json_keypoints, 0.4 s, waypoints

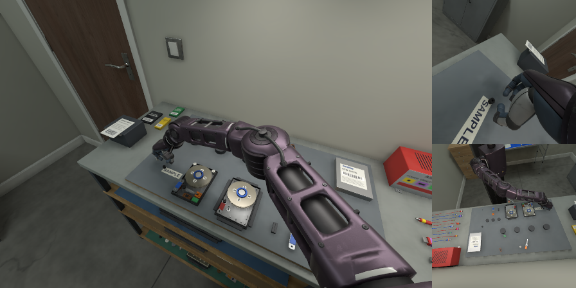R 583 163 877, 0 0 -100, 49 87 0, 8, tips 15 24 91, 15 54 92, 5 37 62, -8 34 55, -18 33 50. Base. Camera 135 -5 1370, 73 -4 -68, -5 -100 0
{"arm": {"points": [582.9, 163.6, 996.8, 575.6, 150.8, 876.8, 589.5, 175.6, 876.7], "thumb": [14.7, 24.4, 90.9], "index": [15.0, 54.0, 92.0], "middle": [5.3, 36.8, 62.2], "ring": [-8.0, 34.1, 55.2], "little": [-17.6, 32.6, 50.4]}, "base": [0.0, 0.0, 0.000]}

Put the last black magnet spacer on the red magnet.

{"arm": {"points": [574.7, 169.3, 982.7, 567.9, 156.6, 862.8, 581.8, 181.4, 862.7], "thumb": [14.7, 24.5, 90.9], "index": [15.5, 53.2, 92.0], "middle": [5.3, 36.9, 62.4], "little": [-17.8, 33.0, 49.9]}, "base": [0.0, 0.2, 0.000]}
